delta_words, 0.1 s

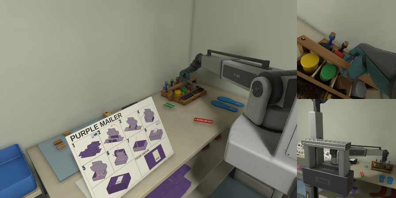R 257 577 1375, -10 99 -10, -68 1 73, 25, tips 15 27 121, 23 67 123, 6 68 122, -8 29 64, -17 31 56. Base. Camera 675, -1 46 89, 100 2 0

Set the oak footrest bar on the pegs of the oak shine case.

R right 0 open 5t500497500i500503500m500504500r500500499l501500501 B500500500
